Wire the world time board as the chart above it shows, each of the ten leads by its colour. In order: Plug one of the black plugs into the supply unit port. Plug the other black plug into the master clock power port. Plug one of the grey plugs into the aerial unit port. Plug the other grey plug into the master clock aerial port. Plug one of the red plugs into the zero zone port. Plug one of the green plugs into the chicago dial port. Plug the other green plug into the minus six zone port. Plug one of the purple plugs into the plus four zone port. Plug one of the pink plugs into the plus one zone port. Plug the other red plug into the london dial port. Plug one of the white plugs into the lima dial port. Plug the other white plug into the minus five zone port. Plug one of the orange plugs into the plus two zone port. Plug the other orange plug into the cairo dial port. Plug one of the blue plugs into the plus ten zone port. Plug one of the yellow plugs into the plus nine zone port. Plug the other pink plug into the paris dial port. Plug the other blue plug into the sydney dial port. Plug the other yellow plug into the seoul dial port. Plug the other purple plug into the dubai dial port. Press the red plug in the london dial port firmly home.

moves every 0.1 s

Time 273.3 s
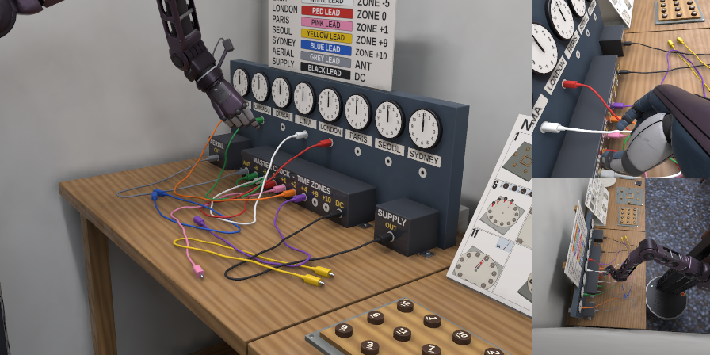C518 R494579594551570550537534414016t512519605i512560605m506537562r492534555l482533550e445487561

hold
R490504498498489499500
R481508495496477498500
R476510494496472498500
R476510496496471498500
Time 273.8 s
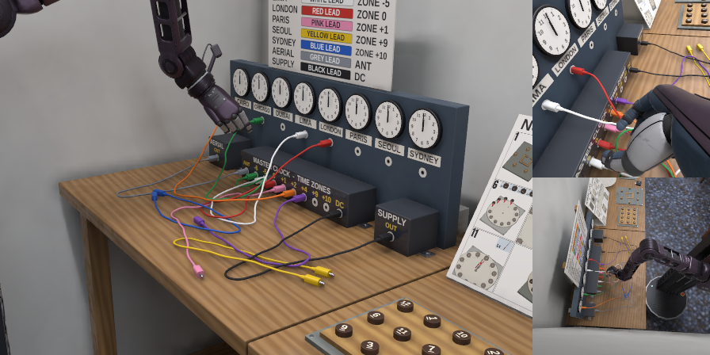C518 R489582593542571557555530422016t512519605i512560605m506537562r492534555l482533550e445485560

R476511498496471497500
R477512498496471497500
R477512499497471496500
R476512498497471496500e508510492
R476512499498471496500e508512493
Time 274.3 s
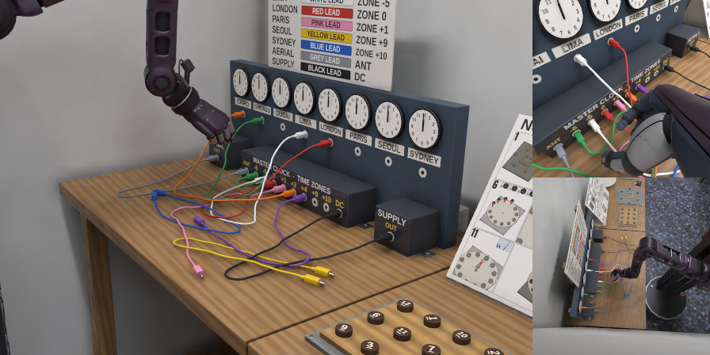C518 R476589592511574566590521462016t512519605i512560605m506537562r492534555l482533550e448489557

R476512499498471496500e507512495
R476512499499471496500
R476512499499471496500
R476512499500471495500
R477512500500471495500
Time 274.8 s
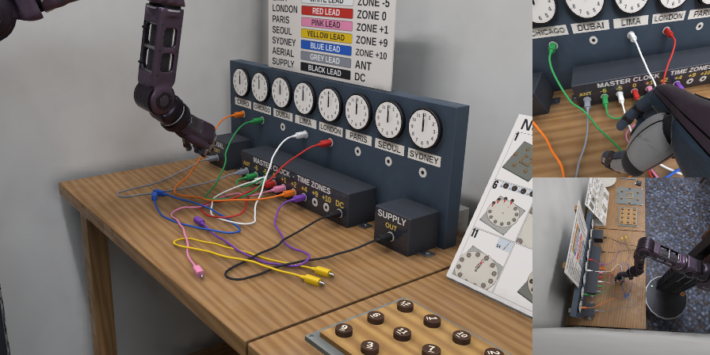C518 R463595591483576563599513511016t512519605i512560605m506537562r492534555l482533550e451495556

R477512500501471495500
R477513500501471495500
R477513500502471495500
R478514500502471496500
R481517500502471496500
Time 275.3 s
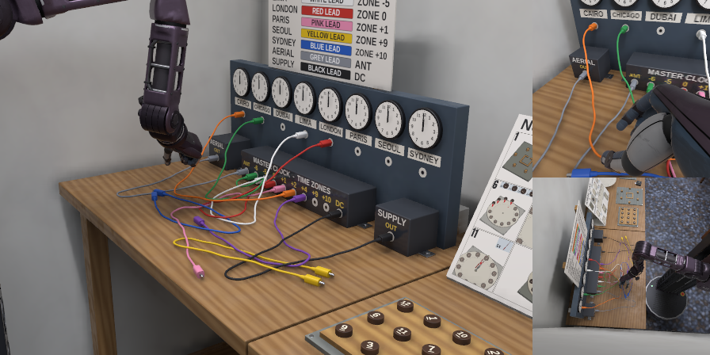C518 R451602591460577549581504559016t512519605i512560605m506537562r492534555l482533550e452504557

R485521500502473496500
R490524500502481498500
R495524500501490499500
R498516500
hold
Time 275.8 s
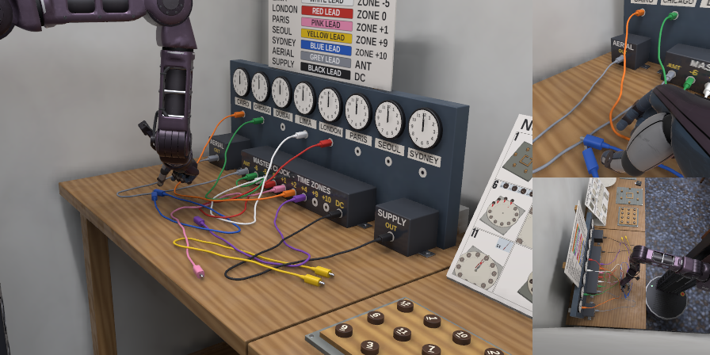C518 R447613590450578538561500580016t512519605i512560605m506537562r492534555l482533550e453515558

hold
hold
R499505508500498500500t501503500i501498500
R498512514500497500500t501511498i501490498m500500499r500500499l500500499
R498515511t500503500i500498500m499500500r500499500l501500500
